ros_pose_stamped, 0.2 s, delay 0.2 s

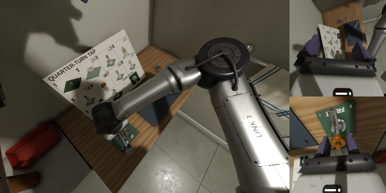R 324 99 100, 0 0 -100, -68 74 0, 45. L 530 104 518, 48 -54 -69, -87 -42 -27, 94. Base. Head -4 62. Camera 225 -5 575, 47 -4 -88, -8 -100 0
right_pose: {position: {x: 0.3242, y: 0.0993, z: 0.0997}, orientation: {x: 0.364, y: -0.932, z: 0.001, w: 0.001}}
right_gripper: {position: 0.0452}
left_pose: {position: {x: 0.5301, y: 0.1035, z: 0.5178}, orientation: {x: 0.753, y: -0.529, z: 0.380, w: 0.090}}
left_gripper: {position: 0.0940}
base: {forward: 0.0000, left: 0.0000, turn_left: 0.000}
head: {pan: -0.077, tilt: 1.074}

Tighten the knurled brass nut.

right_pose: {position: {x: 0.3240, y: 0.0990, z: 0.0996}, orientation: {x: 0.424, y: -0.906, z: 0.001, w: 0.000}}
right_gripper: {position: 0.0402}
base: {forward: 0.0000, left: 0.0001, turn_left: 0.000}
head: {pan: -0.074, tilt: 1.073}
